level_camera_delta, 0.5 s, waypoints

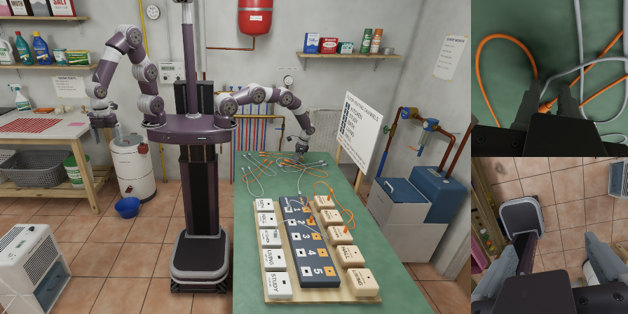R -557 504 1051, 0 100 0, -100 0 1, 94. L 382 804 1430, -23 97 5, -19 0 -98, 27. Base. Camera 823, 1 48 88, 100 -1 0

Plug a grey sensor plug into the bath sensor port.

R500500500 L501487500500500499499 B500500500
